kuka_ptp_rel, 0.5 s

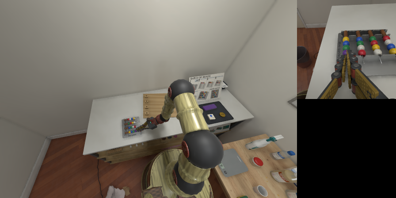R joints 5 17 57 98 79 57 9, 419 196 864, -1 82 -57, 100 2 1, 1. Torso joints 260. Base. Head -11 51. Camera 53 177 1747, 62 -12 -77, -19 -98 0

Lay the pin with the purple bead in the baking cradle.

PTP_REL {A1 -0.01, A2 0.03, A3 0.09, A4 0.04, A5 0.34, A6 0.11, A7 0.00}
GRIP(0.1)
